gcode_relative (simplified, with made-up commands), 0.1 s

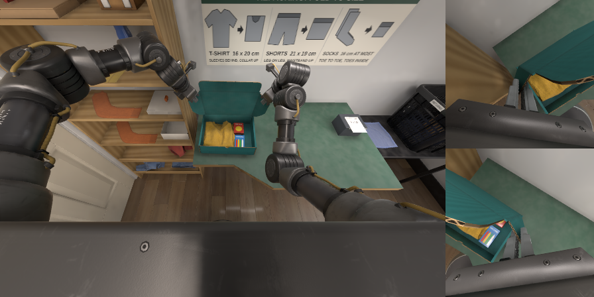R 680 -195 248, 45 18 -88, 66 -73 19, 7. L 696 134 248, 43 -21 -88, -71 -68 -18, 7. Base. Head 0 57. Camera 120 1 712, 54 0 -84, 0 -100 0

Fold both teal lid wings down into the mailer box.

T1 G91 G1 X-1.3 Y1.5 Z-0.4 A1.2 B-0.2 C-3.2 S7.8
T2 G91 G1 X-1.3 Y-2.1 Z-0.6 A-1.3 B-0.5 C3.1 S7.8
